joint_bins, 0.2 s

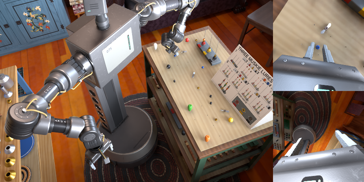R joints -41 122 21 131 -56 3 149, 365 -430 241, 0 0 -100, 0 -100 0, 110. L joints 63 76 -135 135 -57 -70 47, 145 518 46, 8 43 -90, 98 -18 0, 28. Torso joints 806. Base. Camera 857 -604 1355, -44 41 -80, 76 64 -9

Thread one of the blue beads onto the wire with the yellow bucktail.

129 128 128 128 128 129 128 255 108 130 147 121 143 128 109 66 127 128 128 128
